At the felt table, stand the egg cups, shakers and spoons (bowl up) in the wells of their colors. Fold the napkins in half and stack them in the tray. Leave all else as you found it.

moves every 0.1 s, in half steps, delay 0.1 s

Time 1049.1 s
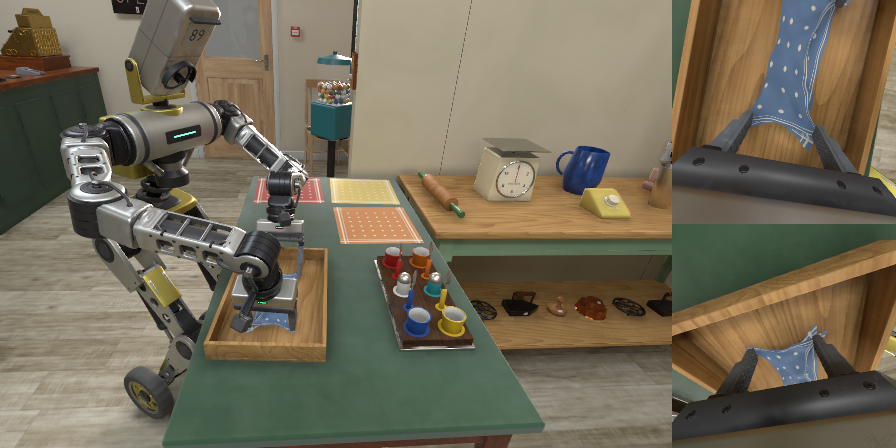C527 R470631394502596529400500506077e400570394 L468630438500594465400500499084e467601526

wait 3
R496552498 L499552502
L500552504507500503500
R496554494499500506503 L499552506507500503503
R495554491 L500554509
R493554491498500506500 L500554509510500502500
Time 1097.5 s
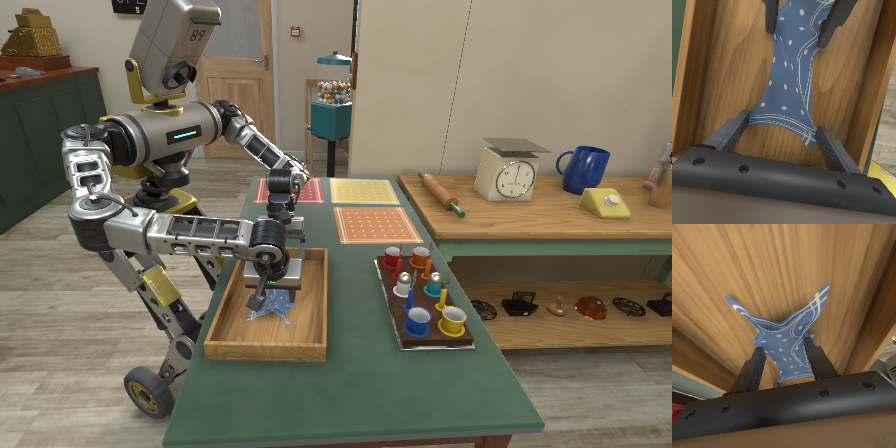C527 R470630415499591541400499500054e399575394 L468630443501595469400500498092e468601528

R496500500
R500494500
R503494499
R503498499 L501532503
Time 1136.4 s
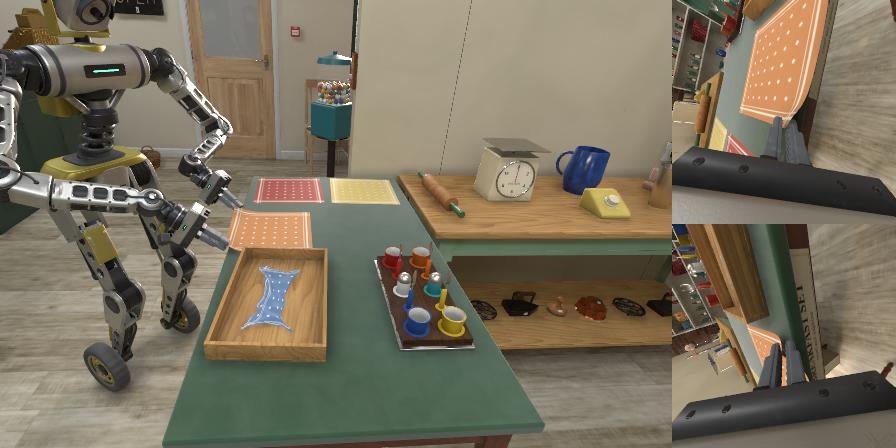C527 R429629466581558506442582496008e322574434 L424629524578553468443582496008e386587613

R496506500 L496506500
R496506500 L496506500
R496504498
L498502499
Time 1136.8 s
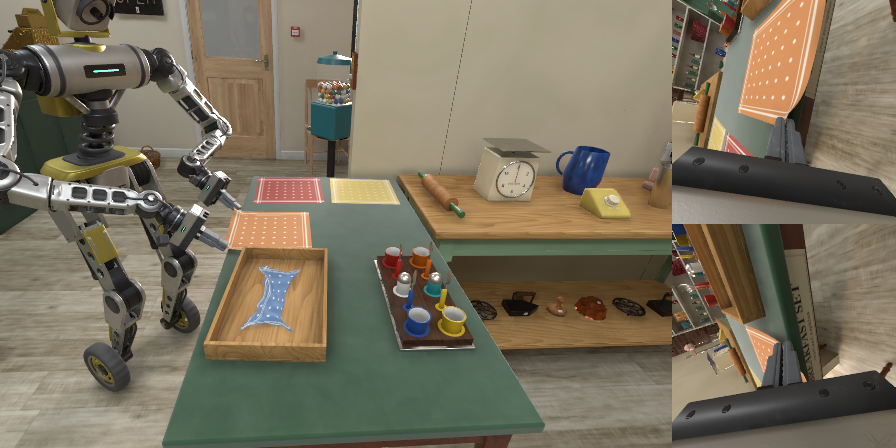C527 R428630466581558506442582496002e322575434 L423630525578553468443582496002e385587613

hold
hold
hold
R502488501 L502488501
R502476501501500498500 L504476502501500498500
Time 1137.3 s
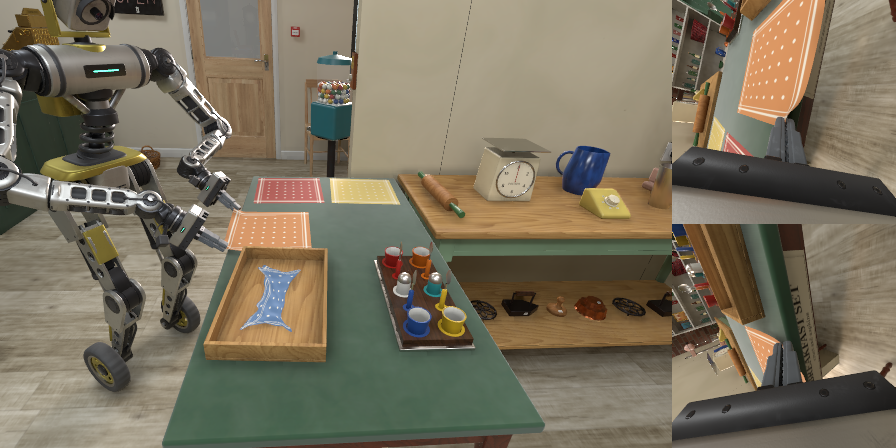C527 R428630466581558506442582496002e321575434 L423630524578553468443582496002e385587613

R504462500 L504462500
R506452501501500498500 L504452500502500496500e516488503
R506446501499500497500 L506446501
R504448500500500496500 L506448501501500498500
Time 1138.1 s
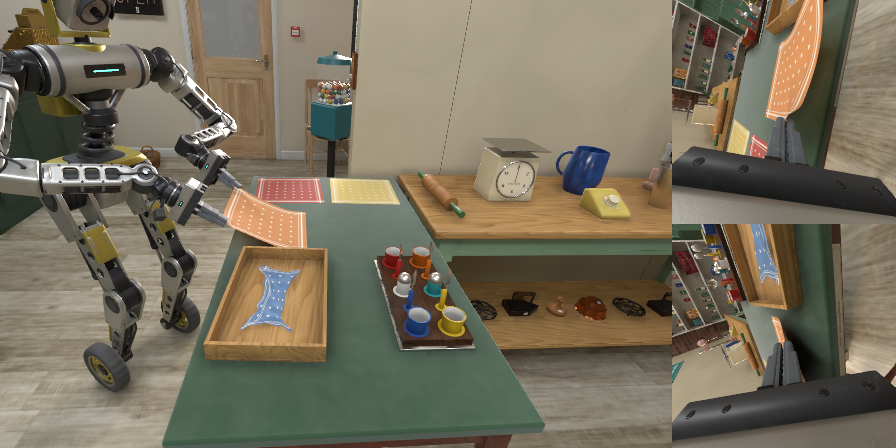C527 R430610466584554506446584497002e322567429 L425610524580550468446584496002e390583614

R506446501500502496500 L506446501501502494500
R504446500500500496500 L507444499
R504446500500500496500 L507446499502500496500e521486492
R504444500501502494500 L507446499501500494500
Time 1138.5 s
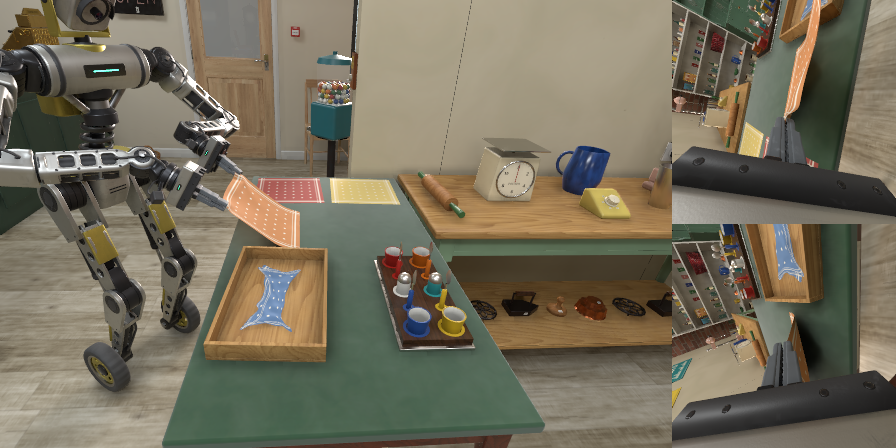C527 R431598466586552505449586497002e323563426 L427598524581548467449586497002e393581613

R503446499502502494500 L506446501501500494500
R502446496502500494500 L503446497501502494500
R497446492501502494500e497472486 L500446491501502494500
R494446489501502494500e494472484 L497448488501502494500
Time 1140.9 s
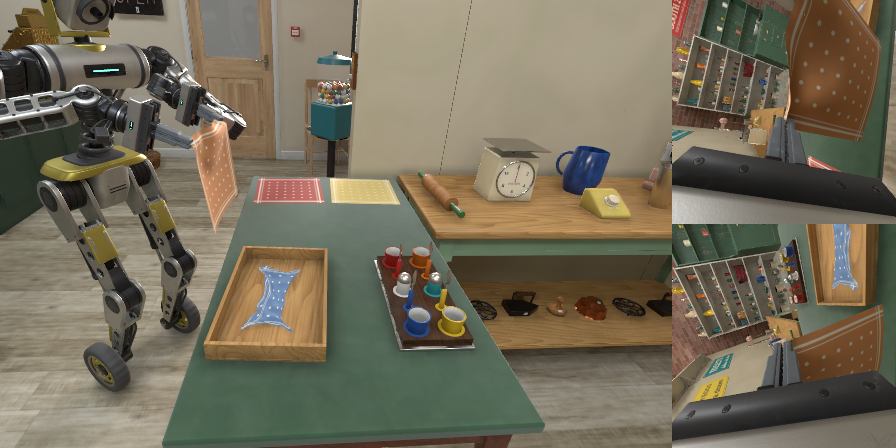C527 R419555453594535498465594501001e307545415 L419556511586532461466594501002e406575584

hold
B507500500
B521500500
B536500500
B548500500
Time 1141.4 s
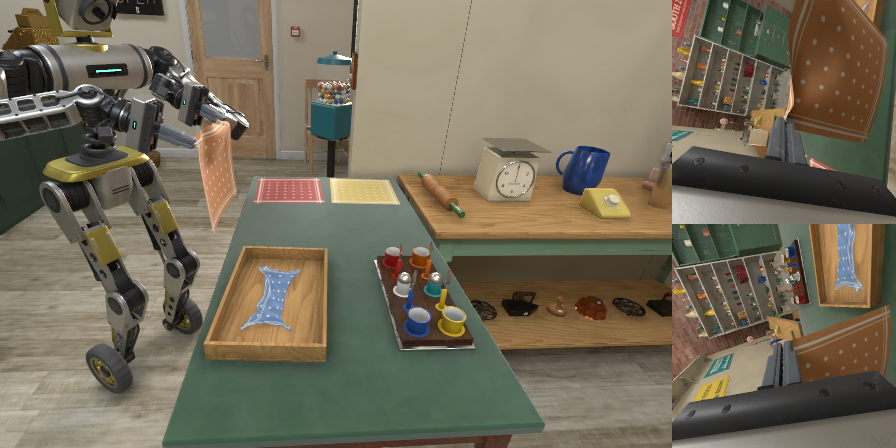C527 R424555451594534498466594501001e310545414 L424555509586532461466594501002e410575583

B556500499
B558500499
B555500500
B548500500
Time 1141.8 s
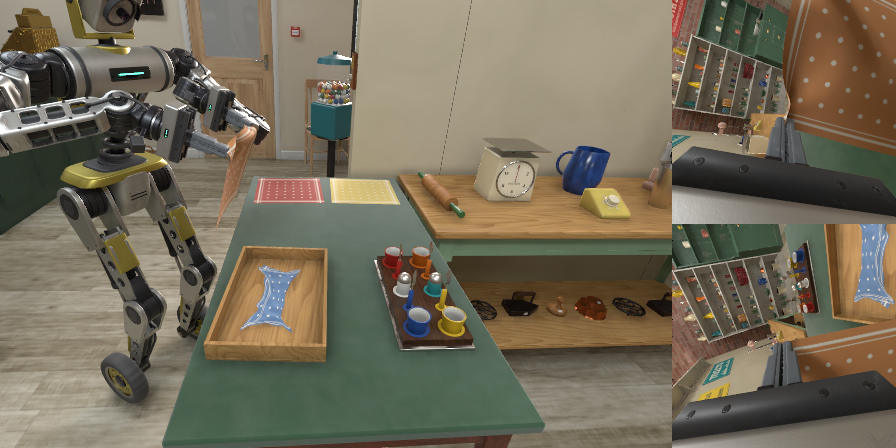C527 R445556439594535498465594501001e330545403 L446556498586532461466594501002e430575572

B536500500
B521500500
hold
B500500500
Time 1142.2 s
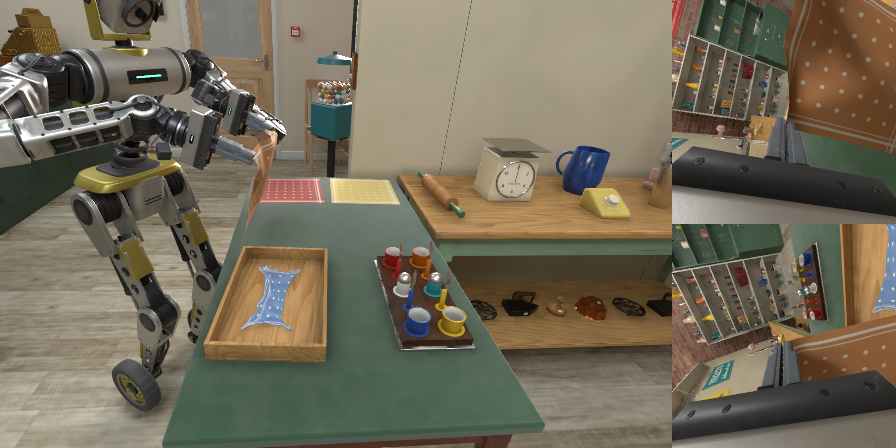C527 R458556433594535498465594501001e345545396 L458556491586532461465594501002e444575565

B500500500
B502500500
B504500500
B505500500
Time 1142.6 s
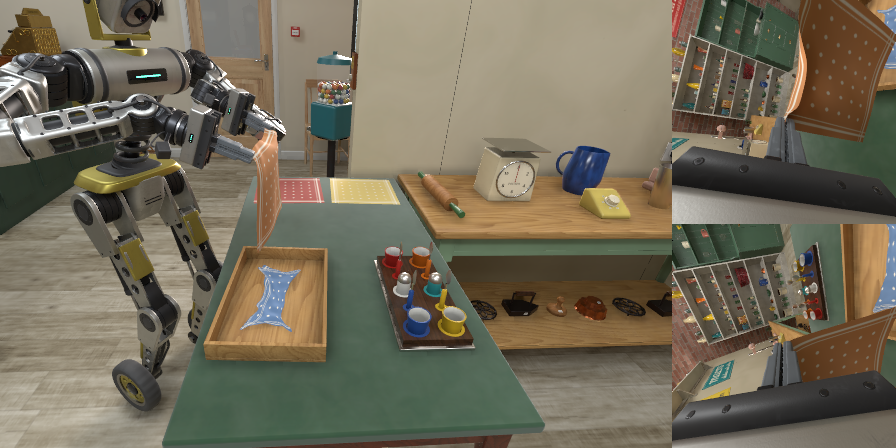C527 R458555433594535498465594501001e345545396 L458556491586532461466594501002e445575565

B506500500
B507500500
B507500500
B508500500
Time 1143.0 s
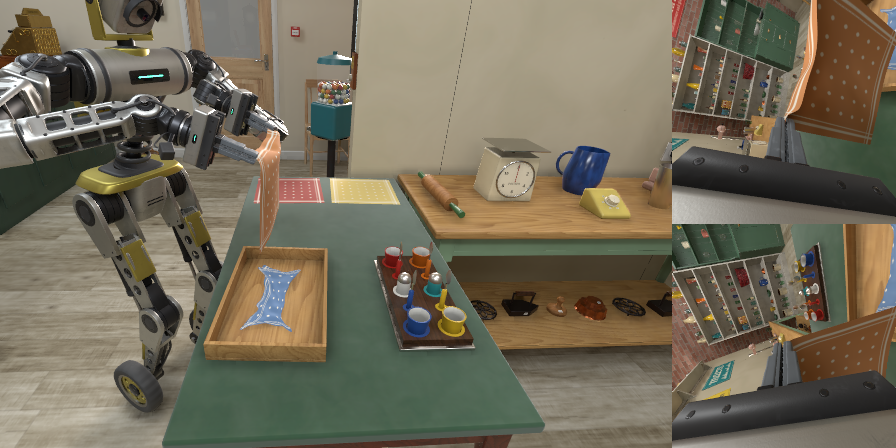C527 R460555432594535498465594501001e347545395 L460556490586532461466594501002e447575564

B508500500
B509500499
B509500499
B510500500
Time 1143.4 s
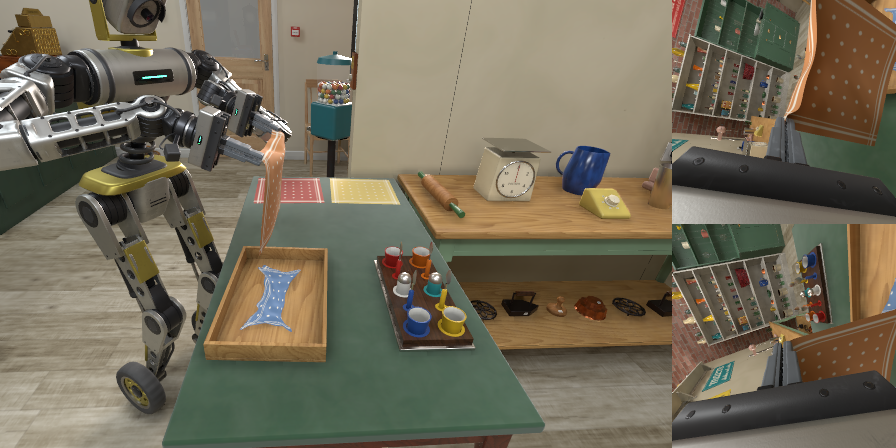C527 R463555430594535498465594501001e350545393 L463556488586532461466594501002e450575562

B510500501
B511500500
B511500500
B511500500
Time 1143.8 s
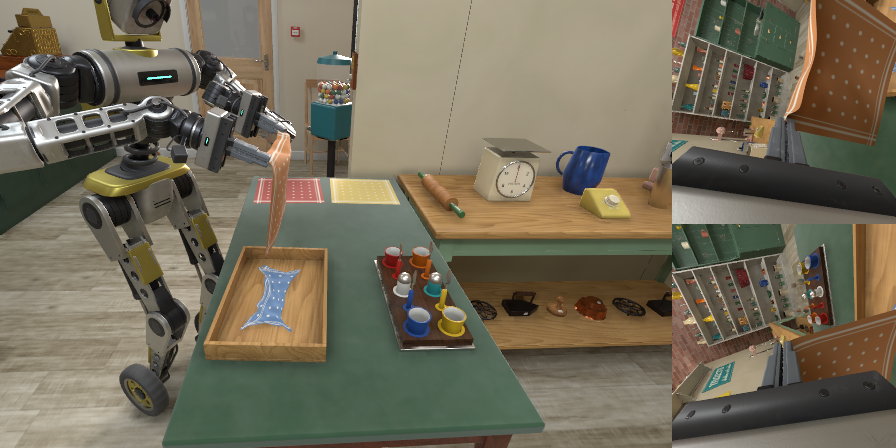C527 R467555428594535498465594501001e354545391 L467556486586532461466594501002e454575560

B511500500
B511500500
B510500500
B510500500
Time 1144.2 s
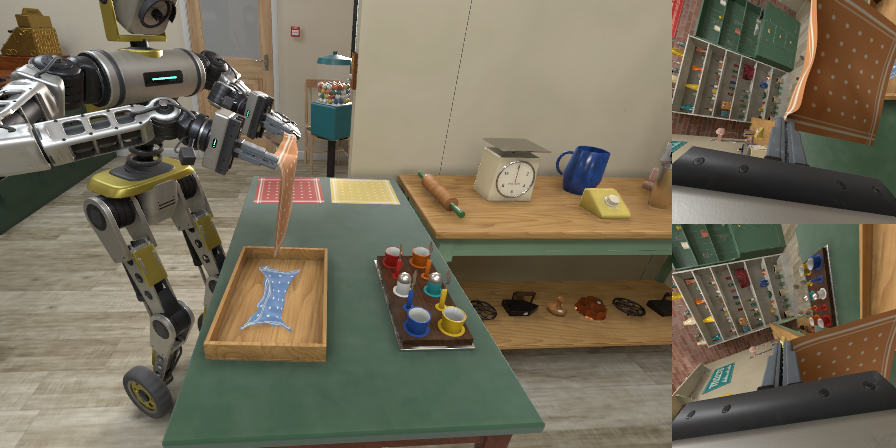C527 R471555426594535498465594501001e359545389 L471556484586532461466594501002e458575558

B510500500
B510500500
B510500500
B509500500
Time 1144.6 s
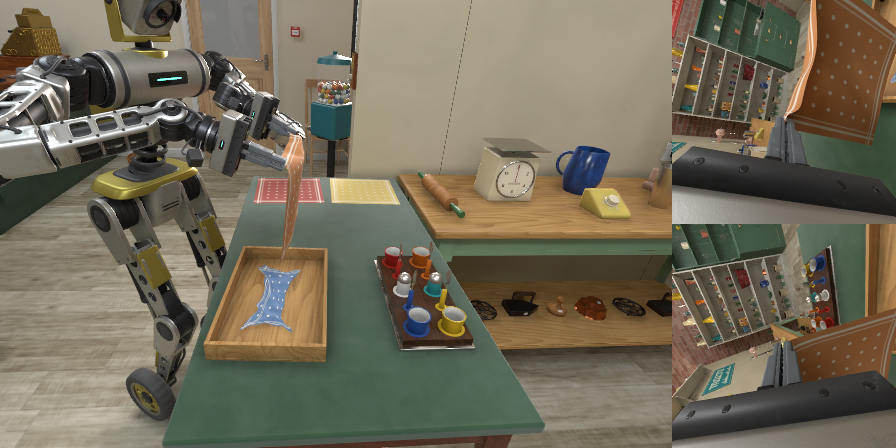C527 R475555424594535498465594501001e362545387 L475556482586532461466594501002e462575556

B508500500
B508500499
B507500499
B506500500
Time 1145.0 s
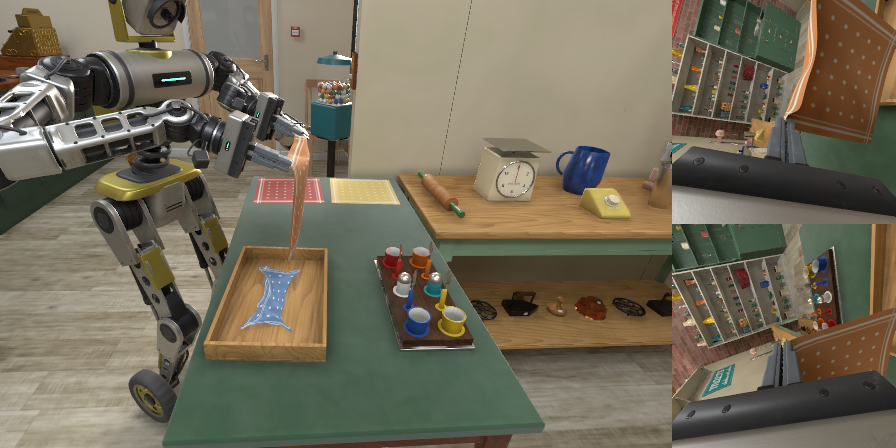C527 R478555422594535498465594501001e366545385 L478556481586532461466594501002e465575554

B505500501
B505500500
B504500500
hold
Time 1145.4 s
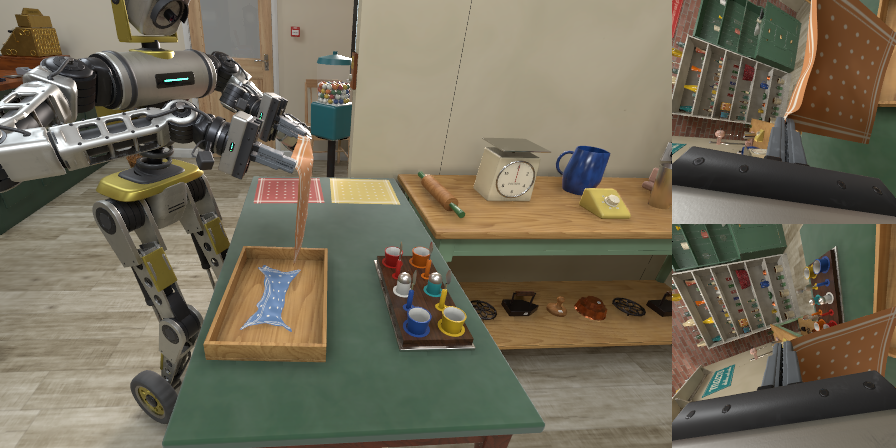C527 R480555421594535498465594501001e368545384 L480556480586532461466594501002e467575553

B502500500
hold
hold
hold
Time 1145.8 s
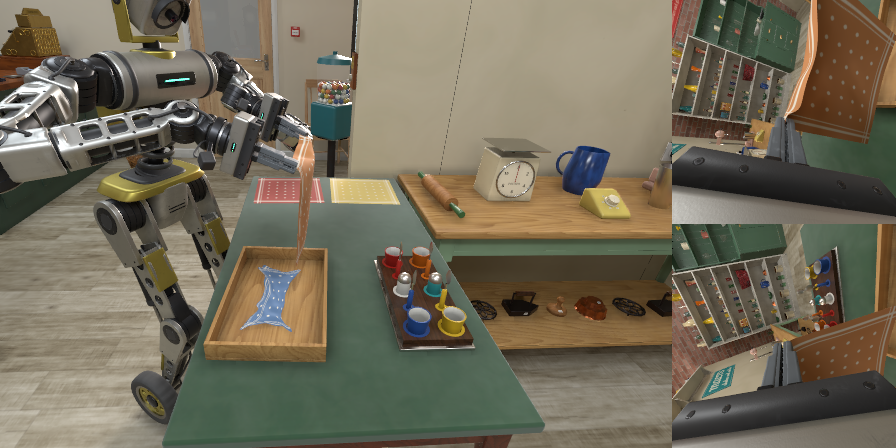C527 R481556421594535498465594501001e368545384 L481556479586532461466594501002e468575552

hold
hold
hold
hold
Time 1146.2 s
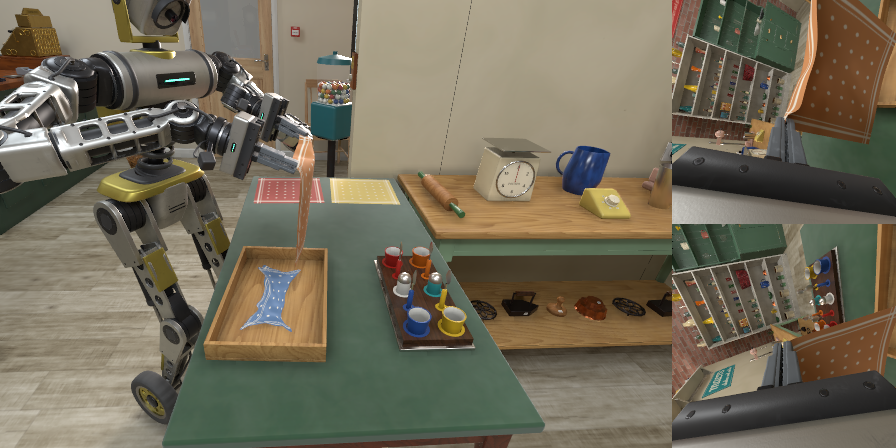C527 R481555421594535498465594501001e368545384 L481556479586532461466594501002e468575552

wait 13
R493500491 L493500491
R485502480 L485502480
R477502468 L477502468
R472502459 L472502459
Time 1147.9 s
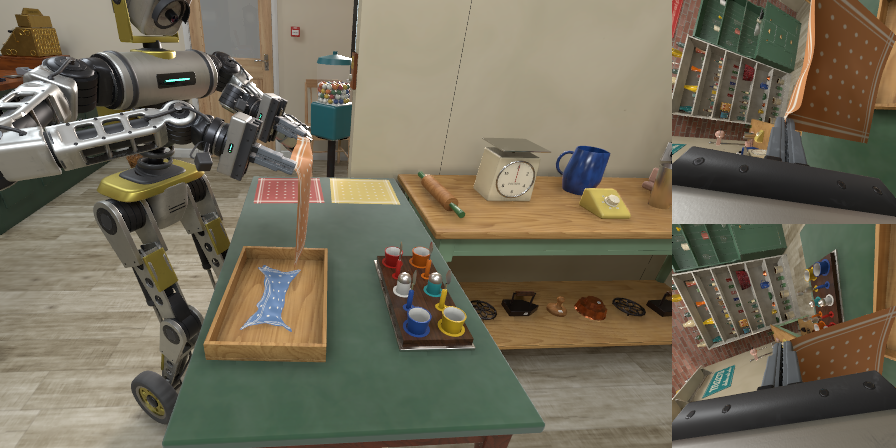C527 R479556419594535498465594501001e366545383 L479556477586532461466594501002e468575550

R467504455 L467504455
R465504454 L465504454e470516443
R467504455 L467504455e458524445
R467504455 L467504455e458522447
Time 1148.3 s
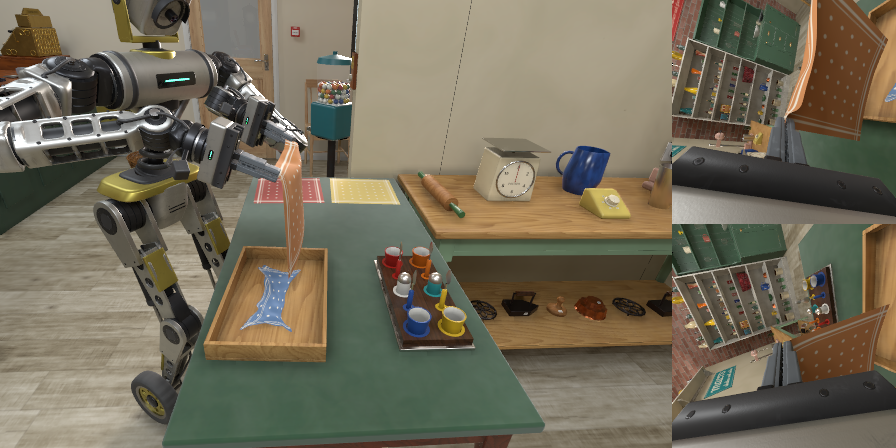C527 R472556410594534498466594501001e355541382 L473556468586532461466594501002e464577538

R467506455 L465504454e462514451
R465506454 L464506456e463510455
R464510456 L464510458e458514460
R463512460501500503500 L463512460499500502500e450520465
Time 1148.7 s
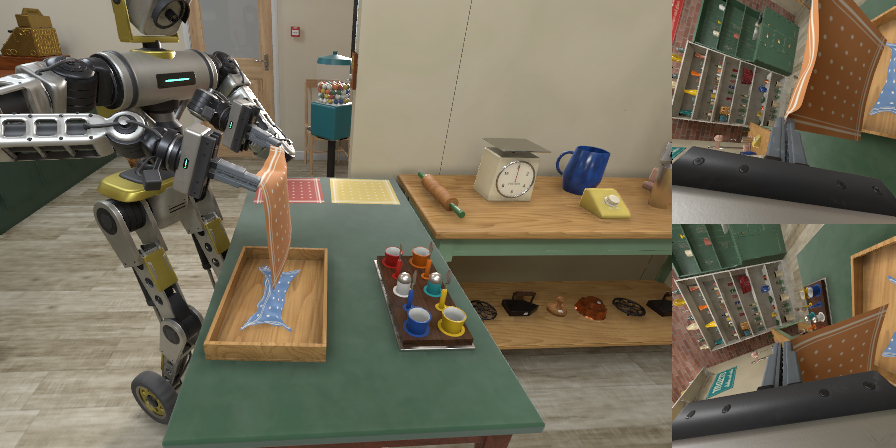C527 R465557400594534498466594501001e344536383 L465557458586532461466594501002e455581527

R459516463 L461516464498500504500e444522469
R460518465499500502500 L460520467e442522477
R464522473500500504500 L462520473499502502500e444522484
R470518478 L468518478e448520490
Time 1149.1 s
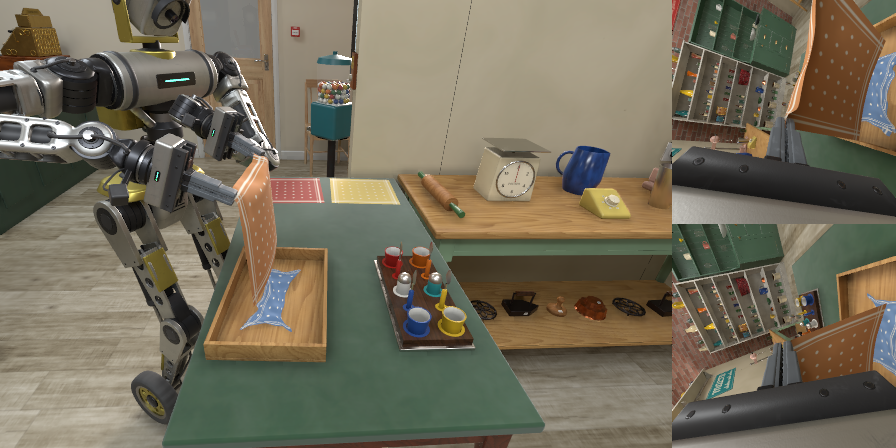C527 R457561392593536498464593501001e334531386 L457561450586533461464593501002e443585520

R476516485 L477514483499500502500e457516492
R483512488499500502500 L485510489e469510495
R492506494 L492506494
hold
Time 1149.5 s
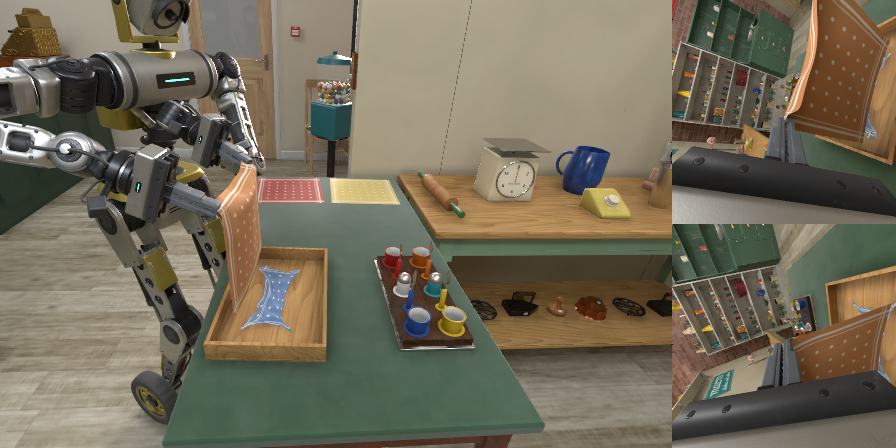C527 R451564388593538498462593502001e330529387 L452564447585534461463593500002e434589518

R500500500
hold
L502500501502500501500
hold
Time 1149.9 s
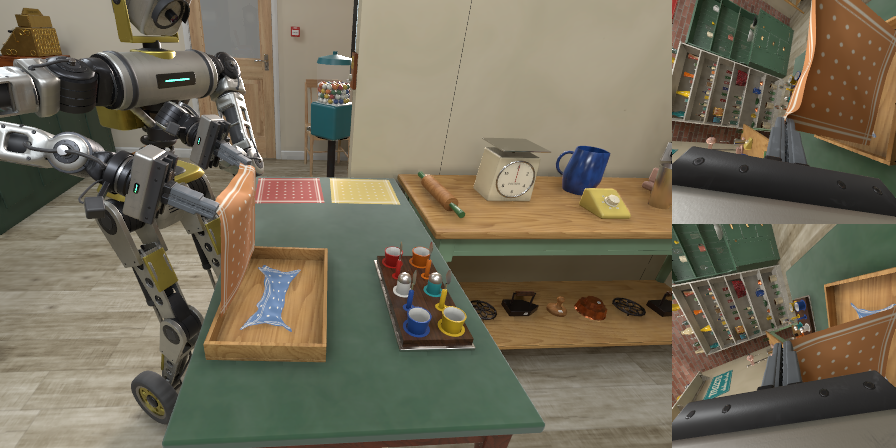C527 R451564388592538498462592501001e329529387 L451564446585534460463593500002e434589518

hold
hold
hold
R500506500 L497506501499500502500
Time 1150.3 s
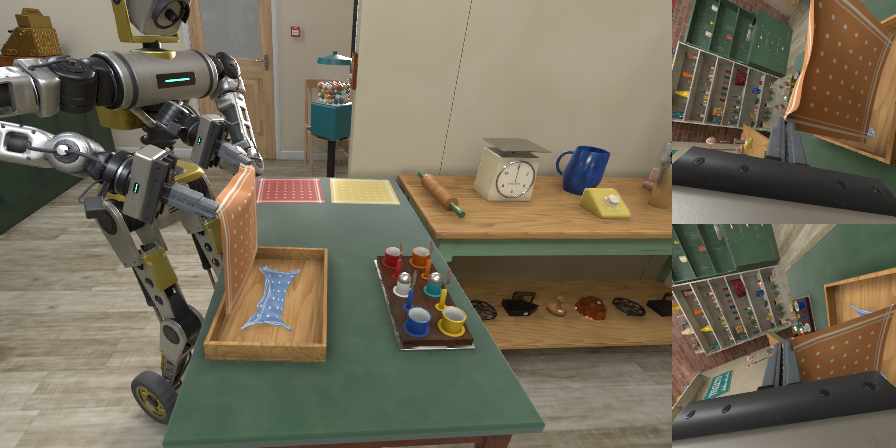C527 R451564388592538498462592501001e329529387 L452564446585535461462593501002e434589518

R497514501501500503500 L496514500
R497524501500500504500 L496522500500500504500
R497528501499500506500 L497528501500500504500
R502530501499500506500 L503530499499500506500
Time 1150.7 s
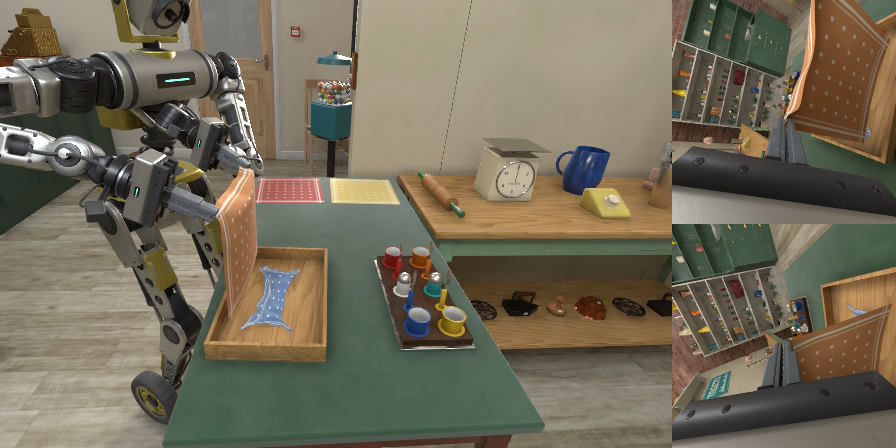C527 R451567388592540498460592502001e330529387 L451567447584536461461592501002e433590519

R507530499499500506500 L507528499499500506500e511504514
R513528499499500506500 L513528499499500506500e516502513
R518524499499500506500 L517526501499500506500
R520522500500500504500 L522522501501500507500
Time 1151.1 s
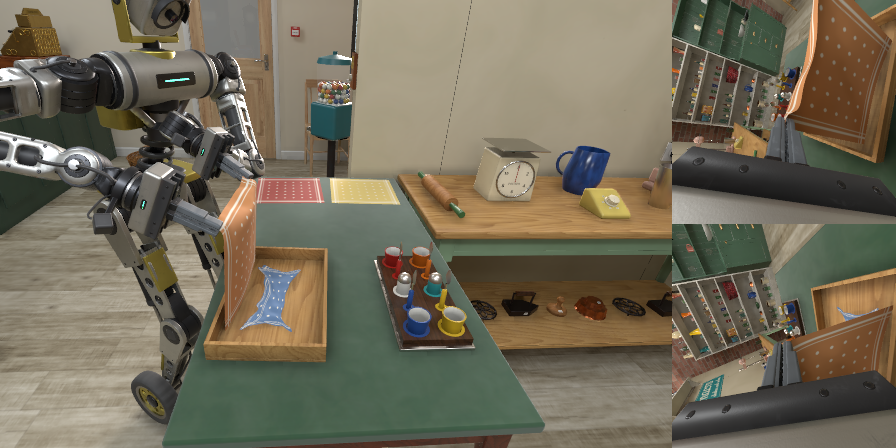C527 R452573388590544498456590501001e333531386 L452573446583540461457590500002e434591522

R522520501500500504500 L522520501
R522522499499500506500 L522522499500502504500
R524520500499500506500 L522522499499502506500
R524520500500500504500 L523520501499500506500
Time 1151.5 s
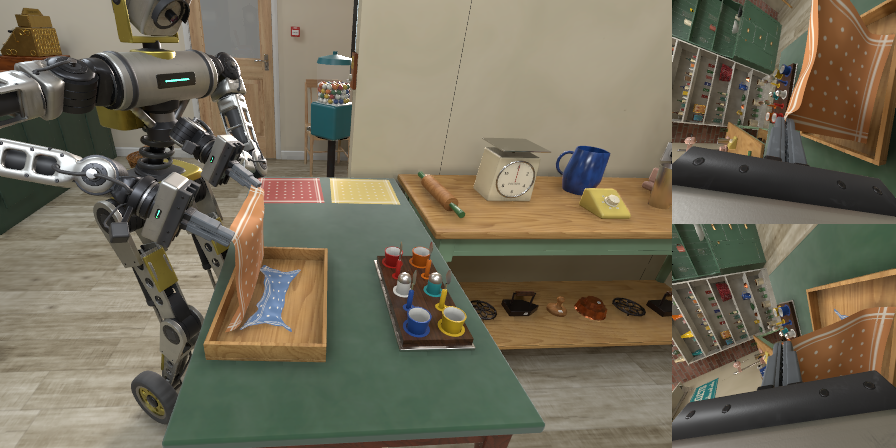C527 R457578388588547498453588501001e338535384 L457578446581544460453588501002e435592525

R523520501502500505500 L522520501500500504500
R522520501501500507500 L522520499500500504500
R522520499499500506500 L524520500499500506500
R522520499500500504500 L524520500499500506500
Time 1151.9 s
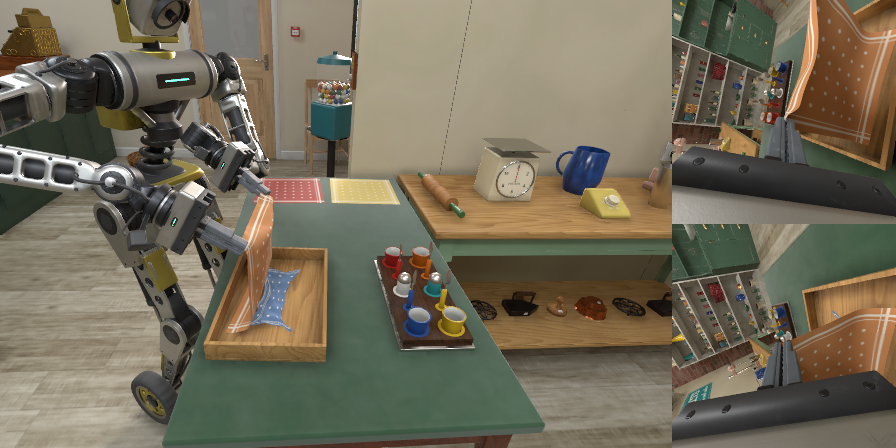C527 R462582388586551498449586502001e344538383 L462582446579547460449586501002e436593528

R522520499500500504500 L522520501499500506500
R523518501499500506500 L523520501500500504500
R523520501499500506500 L522520501502500505500
R522520499500500504500 L522520499499500506500
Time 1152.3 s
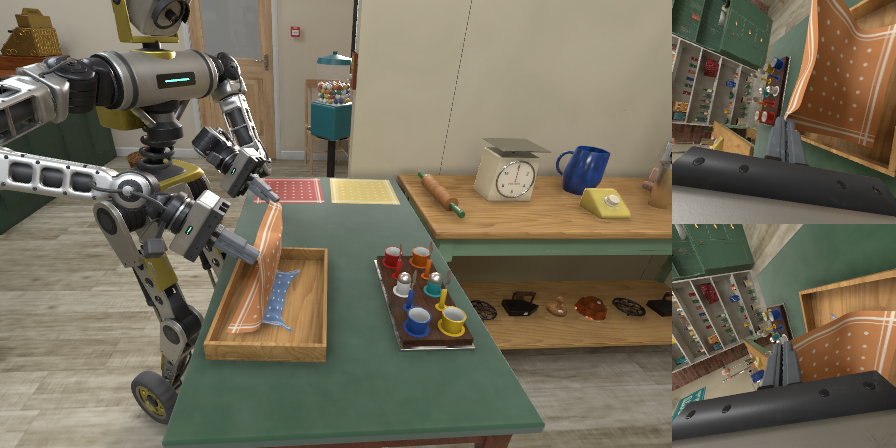C527 R467587388584555499445584501001e351541383 L467587446577550460446584500002e438593531

R522520499500500504500 L522520499499500506500
R522520501499500506500 L523520501500500504500
R523520501 L523520501500500504500
R524520500500502504500 L524520500500500504500
